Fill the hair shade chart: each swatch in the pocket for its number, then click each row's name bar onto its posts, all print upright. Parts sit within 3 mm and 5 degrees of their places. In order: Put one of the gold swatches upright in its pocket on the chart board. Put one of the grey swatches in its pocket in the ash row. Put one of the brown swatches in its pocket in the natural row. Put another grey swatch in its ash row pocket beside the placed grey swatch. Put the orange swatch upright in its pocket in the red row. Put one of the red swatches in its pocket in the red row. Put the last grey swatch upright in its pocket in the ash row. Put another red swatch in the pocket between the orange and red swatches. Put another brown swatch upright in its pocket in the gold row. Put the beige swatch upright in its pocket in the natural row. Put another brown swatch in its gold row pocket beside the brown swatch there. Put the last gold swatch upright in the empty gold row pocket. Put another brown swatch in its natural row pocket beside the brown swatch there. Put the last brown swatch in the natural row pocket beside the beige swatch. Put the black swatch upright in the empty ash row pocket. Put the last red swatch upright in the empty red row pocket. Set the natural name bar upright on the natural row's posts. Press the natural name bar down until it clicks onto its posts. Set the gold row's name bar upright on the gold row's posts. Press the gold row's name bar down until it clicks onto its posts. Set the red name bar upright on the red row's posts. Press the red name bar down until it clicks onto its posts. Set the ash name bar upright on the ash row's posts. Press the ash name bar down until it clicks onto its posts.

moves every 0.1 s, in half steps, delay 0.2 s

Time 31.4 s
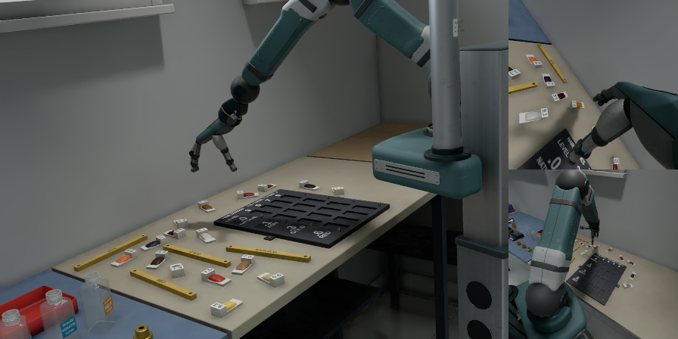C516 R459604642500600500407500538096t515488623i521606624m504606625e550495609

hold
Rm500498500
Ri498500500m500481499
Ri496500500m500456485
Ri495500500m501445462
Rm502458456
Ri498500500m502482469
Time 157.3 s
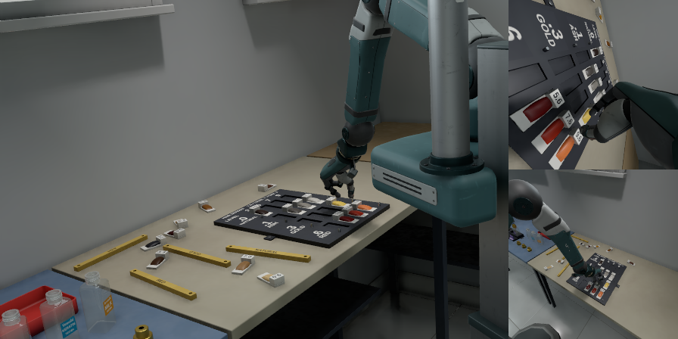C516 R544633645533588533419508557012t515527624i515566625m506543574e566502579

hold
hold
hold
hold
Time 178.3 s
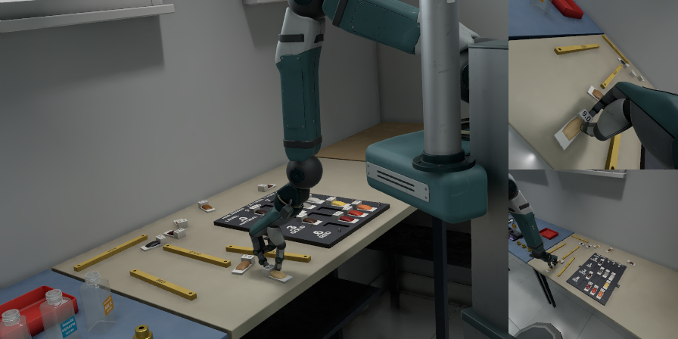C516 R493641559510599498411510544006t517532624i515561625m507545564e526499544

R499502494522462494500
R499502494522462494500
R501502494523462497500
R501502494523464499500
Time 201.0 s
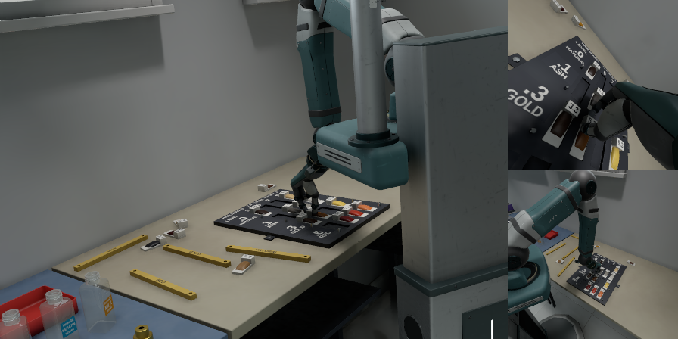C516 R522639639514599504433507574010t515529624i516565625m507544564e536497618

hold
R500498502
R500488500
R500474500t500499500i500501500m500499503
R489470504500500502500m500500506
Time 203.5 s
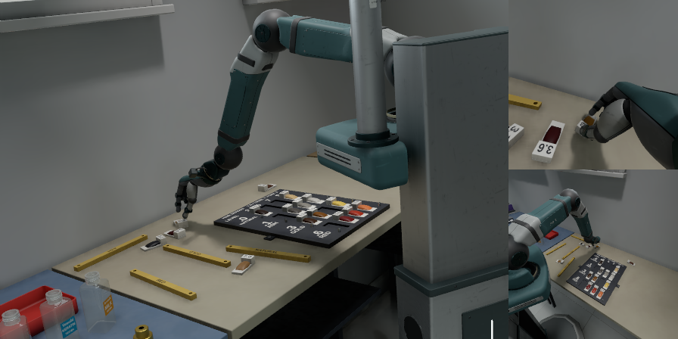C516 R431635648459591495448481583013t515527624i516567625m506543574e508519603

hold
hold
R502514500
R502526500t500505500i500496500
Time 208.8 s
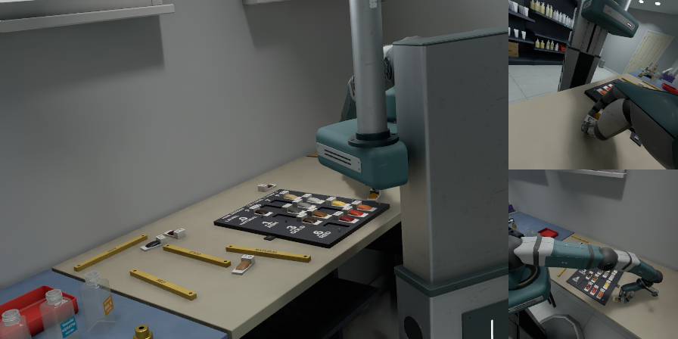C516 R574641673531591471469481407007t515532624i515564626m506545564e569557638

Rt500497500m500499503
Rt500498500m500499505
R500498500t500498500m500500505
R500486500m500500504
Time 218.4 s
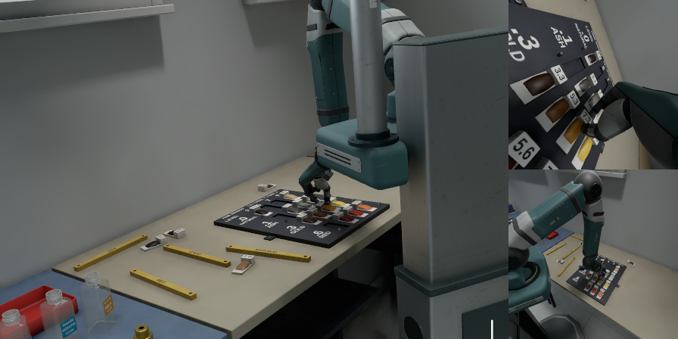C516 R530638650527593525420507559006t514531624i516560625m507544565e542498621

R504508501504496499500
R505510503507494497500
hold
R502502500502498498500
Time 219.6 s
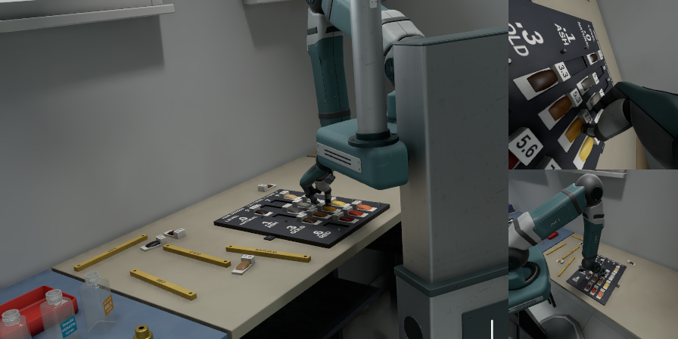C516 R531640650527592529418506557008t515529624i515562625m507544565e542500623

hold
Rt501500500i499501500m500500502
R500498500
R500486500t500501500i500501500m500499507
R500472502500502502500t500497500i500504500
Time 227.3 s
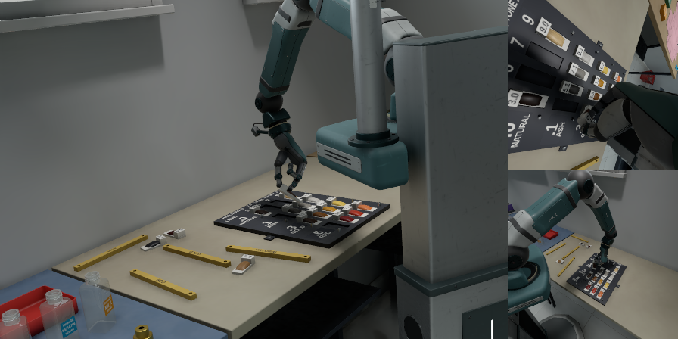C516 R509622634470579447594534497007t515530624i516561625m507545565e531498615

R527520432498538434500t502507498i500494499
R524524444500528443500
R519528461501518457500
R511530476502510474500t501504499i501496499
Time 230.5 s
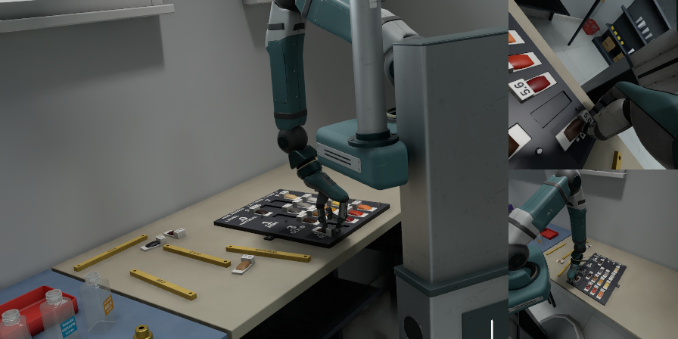C516 R531638598485599496583511446007t515531625i515562626m506543574e522495604

Rt501508498i501494498
Rm500500497
R500498500m500500497
R500490500m500500497
R500482502500498502500
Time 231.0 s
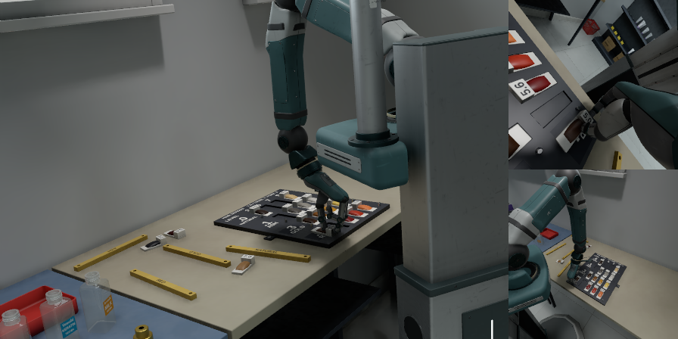C516 R531638598485599496583511446006t515531624i516561625m506544570e522495604

R494476509496490507500m500500497
R490474518495482515500
R481478533495468525500
R474484545492454535500m500501498
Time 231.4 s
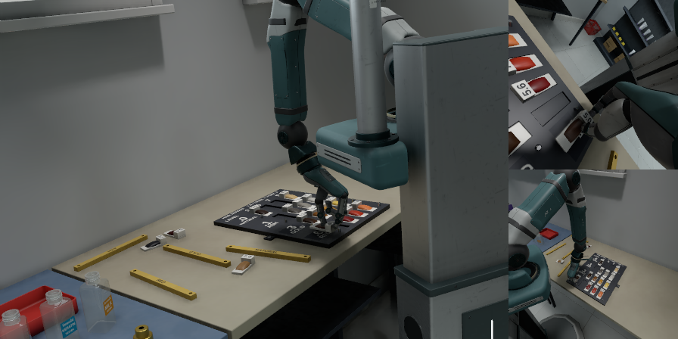C516 R530634599481598494586514450006t515531624i516561625m506544567e525490603

R468488554495442540500
R465490560497436540500
R465492560502430539500
R463494559505428536500
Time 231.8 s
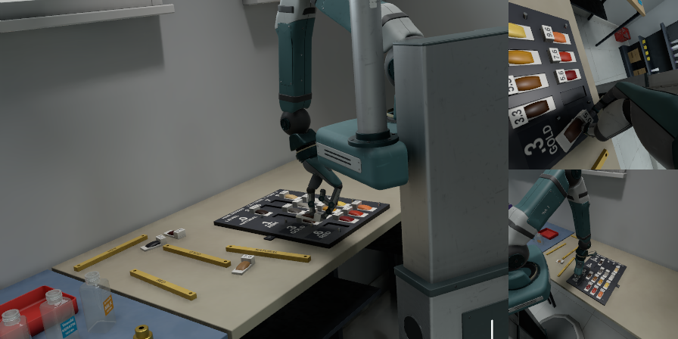C516 R523630609461589479592536483006t515531624i516561625m506545565e532486606

R462496561508428530500
R463498559511426527500
R463498559513424525500
R463498557514424521500
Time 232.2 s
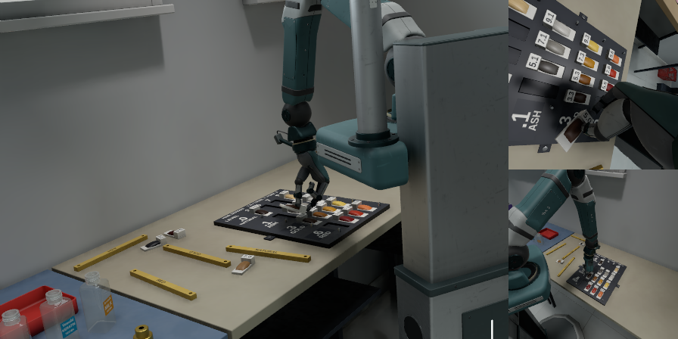C516 R515629622457580458575558532006t515531624i516561625m506545565e536486609

R463498556517424518500
R463500556519422514500
R465500556520424512500
R466500554523424509500
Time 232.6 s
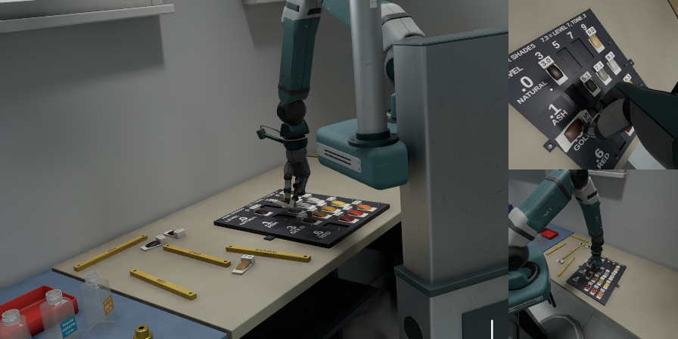C516 R507628634474580446535560572006t515531624i516561625m506545565e535489611

R466500552525424507500
R467500550526424504500
R467502548526426502500
R467504548529426498500
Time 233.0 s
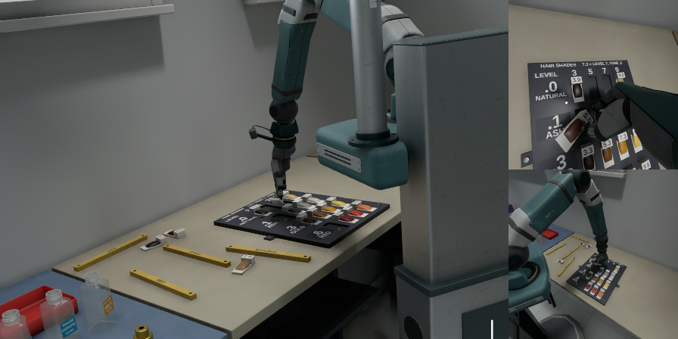C516 R500629648503589455477545586006t515531624i516561625m506545565e534492613

R469508547531426497500
R472510545532428495500
R475512542530436492500
R480514535528446494500
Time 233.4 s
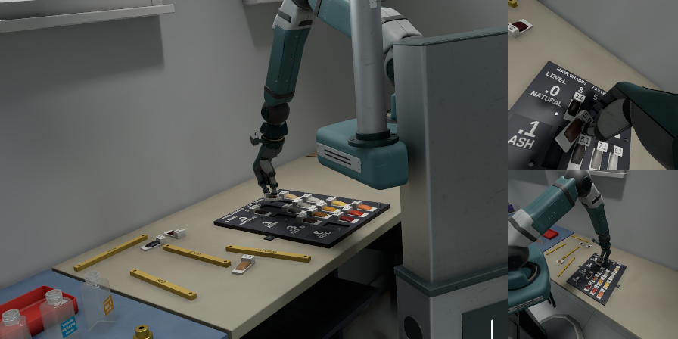C516 R495630658522595480438530572006t515531624i516561625m506545565e531497614

R486514526522460494500
R490514518515474495500
R494512509509486498500
R499508504
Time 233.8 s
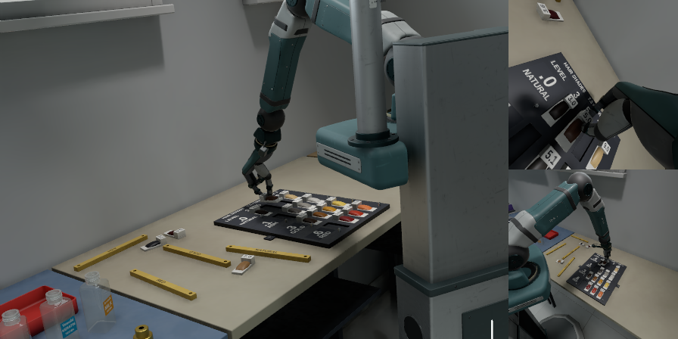C516 R491634667530595508415522549006t515531624i516561625m506545565e529501615

hold
R500500500500500500500
R500500498
hold
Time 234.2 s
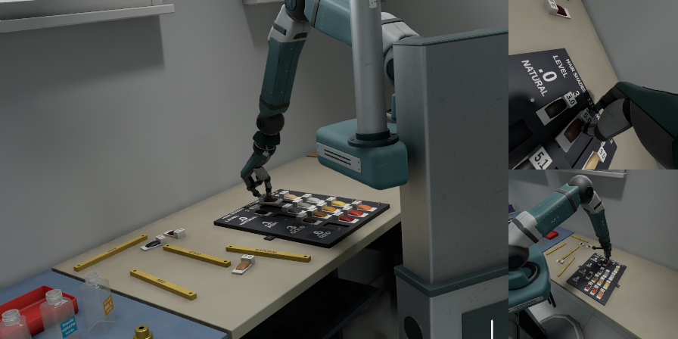C516 R491635668530595511414522547006t515531624i516561625m506545565e529502616

R500502500
R502508502500502502500
R505516503500506502500
R503518503
R500514502
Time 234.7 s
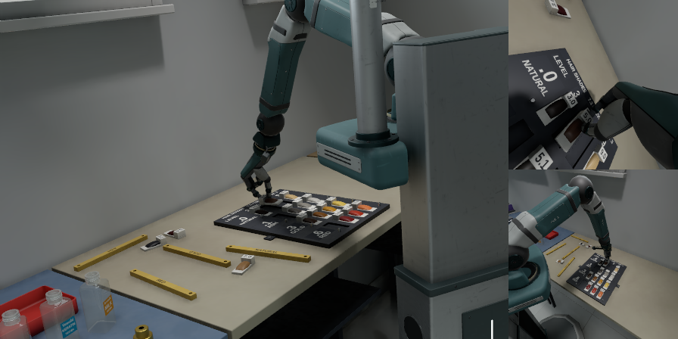C516 R491637668529595510415521549006t515531624i516561625m506545565e529504617

R498506502502500502500
R498502502503500503500
R500502498510500508500
R501502494514502511500
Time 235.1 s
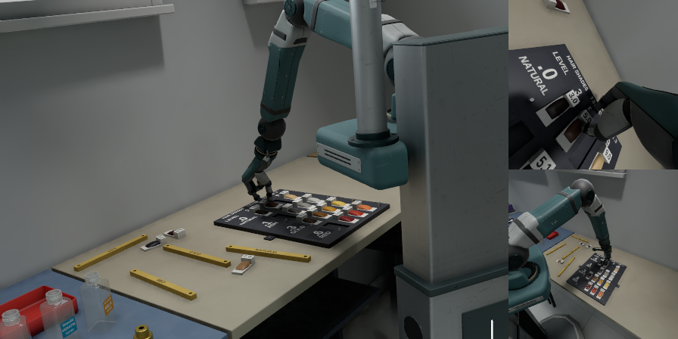C516 R491638668528595511415519549006t515531624i516561625m506545565e528505617

R500500492506506510500
R496500491497508505500
R497502493497506503500t502506499i501495499
R499506496502500502500
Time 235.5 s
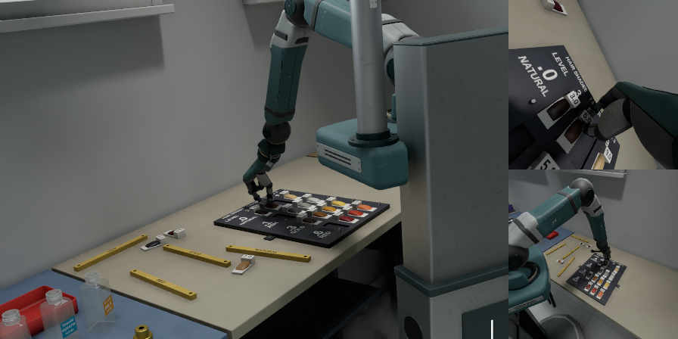C516 R490638667522596514416512553006t514531624i516561625m506545565e528504617

R502508498506494499500t504507499i501494499
R505508503509492498500i501493498
hold
Rt502507498
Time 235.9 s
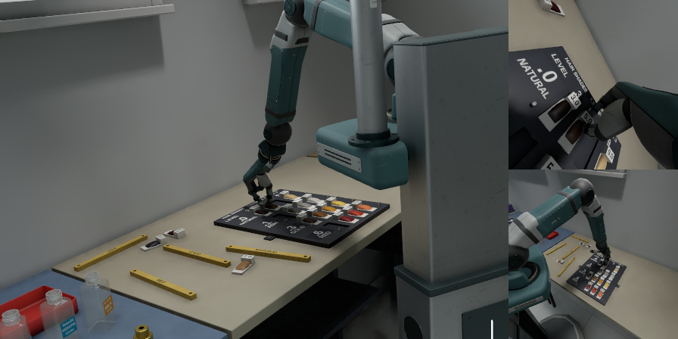C516 R491639667521596517415510552006t514532624i516561626m506545565e528505617

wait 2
Rt501503499i500497499
Rt500500501i500499500
Rt500498500i500502500
Rt500496500i500504500
Ri500504500
Rt501497500
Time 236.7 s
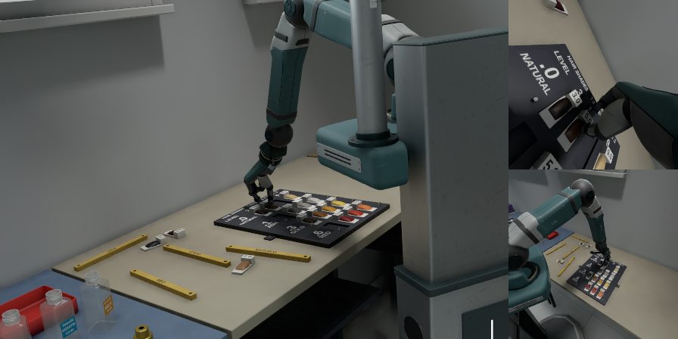C516 R491640668522596519414509551009t514530624i516563626m506545565e528505617

Rt501498500
Ri500502500
R500496500
R500486500i500502500
R497478493498502502500m500500502
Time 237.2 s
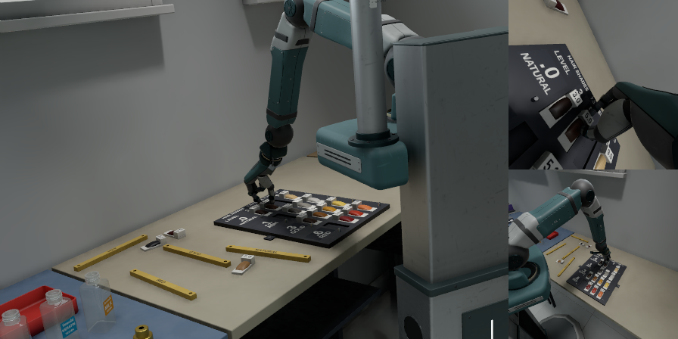C516 R491640668522596519414509551013t515527624i516566625m506545565e528505617

R492474480493506503500t500501500i499500500m500501504
R487476458487512505500m500499506
R482478433478520506500m500500504
R478480413470526506500i500499500
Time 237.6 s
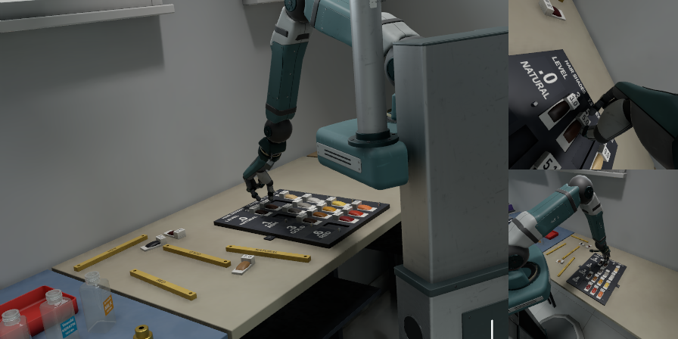C516 R490634662520597513417510555014t515527624i515567626m506545568e528500614

R477482399466532505500m500500502
R480486391464538505500m500500502
R483490388465542503500m500500502
R486492386465544499500m500500502
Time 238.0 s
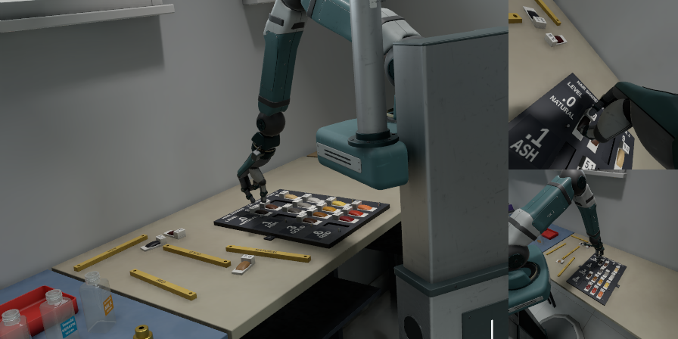C516 R485631640515598485431522569013t515527624i515567626m506544571e525493605

R490494385466546495500
R494496386467548491500
R498496385470550487500m500499501
R503496384473554482500
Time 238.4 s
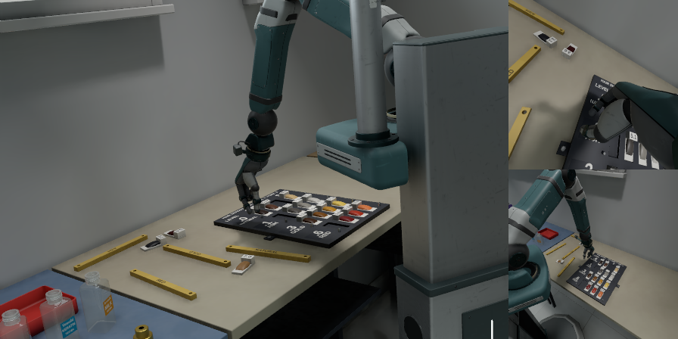C516 R483629614508590457459543581013t515527624i515566626m506544573e520488596

R507498383476556478500
R511500382481558473500
R515498383486558468500
R519498383493558466500
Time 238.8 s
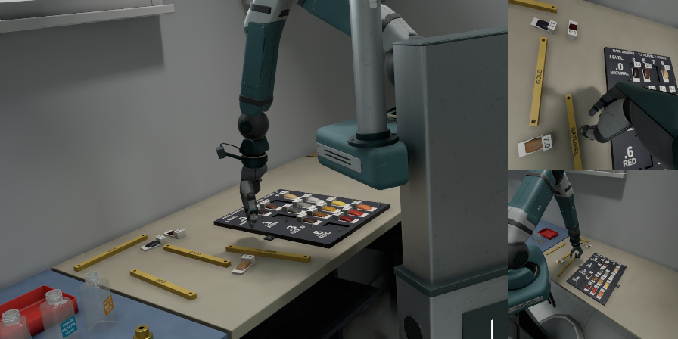C516 R484628591500581441496559581012t515527624i515566626m506543574e515486583

R519500383502560462500
R521502384513558460500
R521502384523556458500
R520504390533550460500
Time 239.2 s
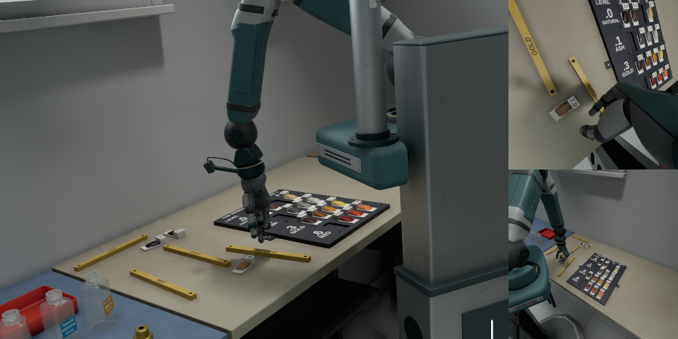C516 R488628561494582443552551569012t515527624i515566626m506543574e509486565

R517508403538542467500
R512512425534530475500
R507516450526520483500
R502514474516512491500
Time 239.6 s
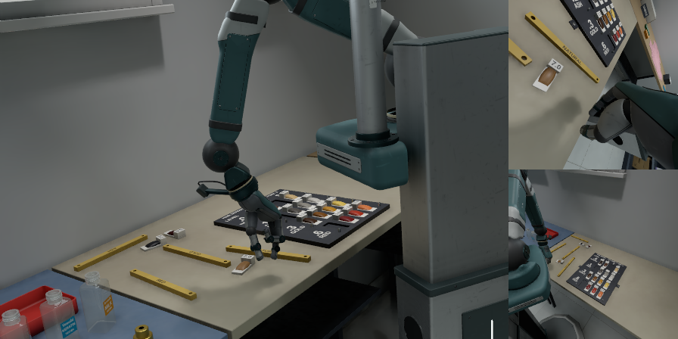C516 R493630540502595468581517556012t515527624i515566626m506543574e505493543

hold
hold
hold
hold
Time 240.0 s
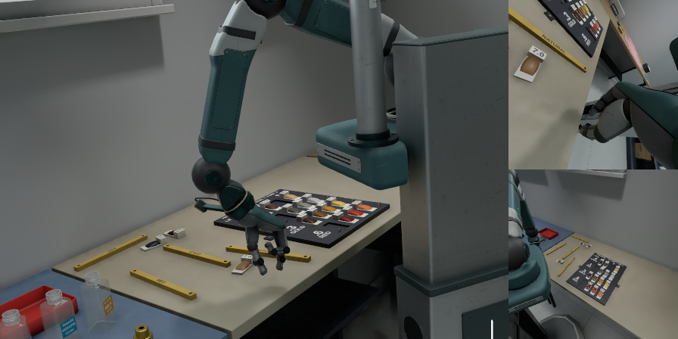C516 R493632537504597475584510553012t515527624i515566626m506543574e503496539

R500500500
B501500500
B508500500
B522500500
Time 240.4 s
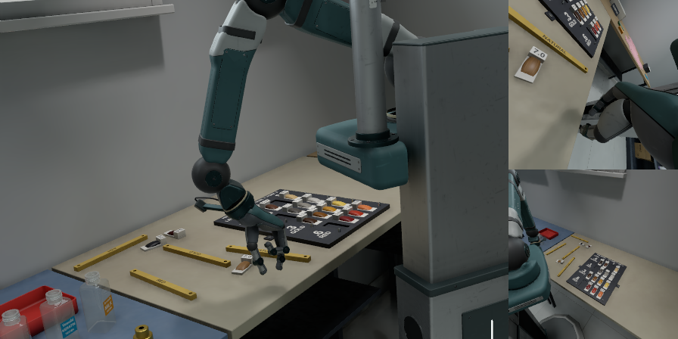C516 R493632537504597475584510553012t515527624i515566626m506543574e503496539

B538500500
B549500500
B555500500
B555500500
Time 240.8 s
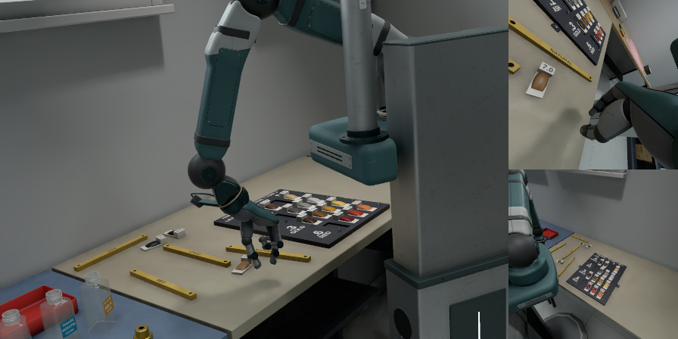C516 R487632554504597475584510553012t515527624i515566626m506543574e498496553

B550500500
B541500500
B527500500
B512500500
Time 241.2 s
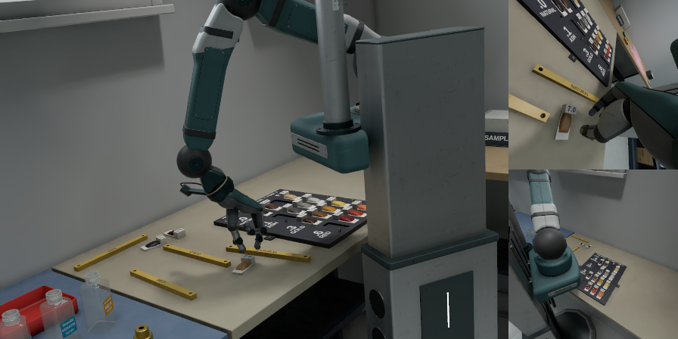C516 R479632573504597474584510553012t515527624i515566626m506543574e490496574

hold
hold
hold
hold
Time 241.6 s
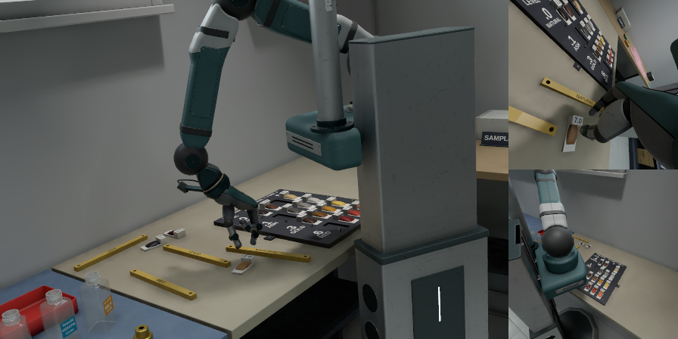C516 R479632574504597475584510553012t515527624i515566626m506543574e489496577

hold
hold
R502510500t500497500i500503500
R502520502
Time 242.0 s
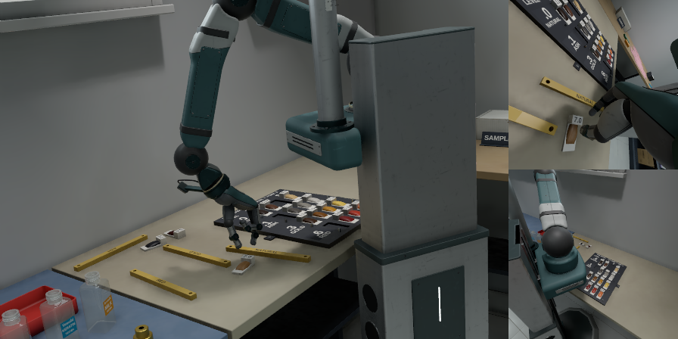C516 R479632574504597475584510553012t515527624i515566626m506543574e489496576

R500518502t500497500
R500510500
hold
hold
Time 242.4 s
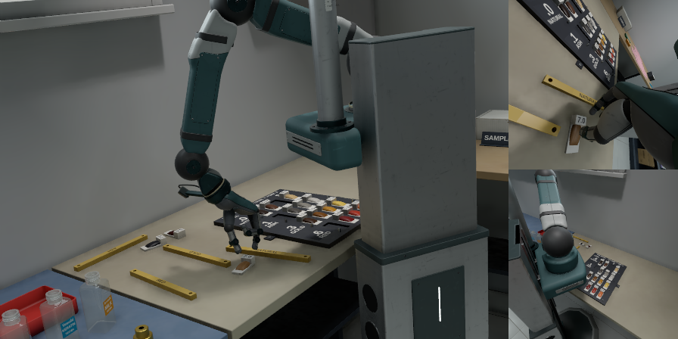C516 R479636574504597475584510553017t515524624i515569626m506543574e488499576

hold
R498512502498498500500
R497526503496496499500t501506500i500495500
R497526503
R498518502t500506500i500494500
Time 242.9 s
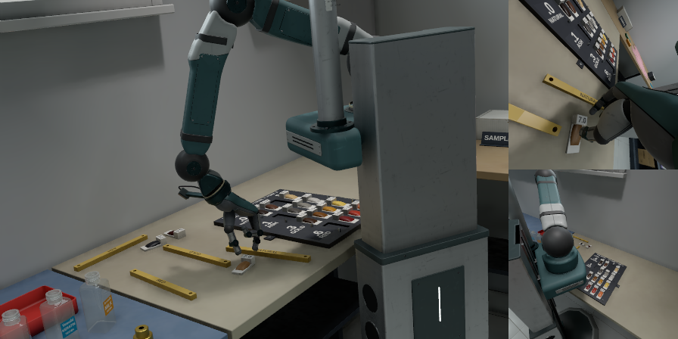C516 R479638575505596473584511554015t515525624i515568626m506543574e486502577

R502510500t500504500i500494500
R502504498t500499500i500498500
Rt500503499i500496499m500500499
R500500500t501507498i501494498m500500497
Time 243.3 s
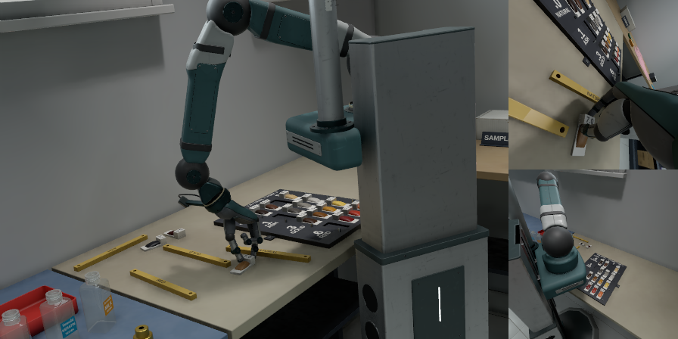C516 R479641575505596473583511554008t515529625i515563626m506543574e485504577

hold
Rt501508498i501494498m500500497
R500498500m500500497
R500490500m500500497
